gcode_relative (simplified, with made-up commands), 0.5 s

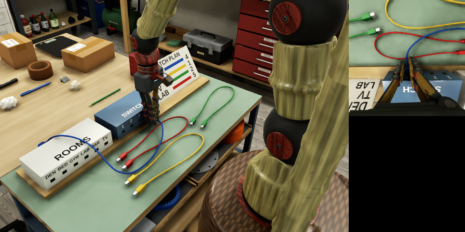R 510 -121 41, -6 0 -100, -1 100 0, 13. Base. Camera -49 496 670, 48 -64 -60, -79 -61 0

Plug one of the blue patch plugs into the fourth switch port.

G91 G1 X-0.5 Y-1.0 Z1.3 A0.2 B2.3 C1.3 S0.0
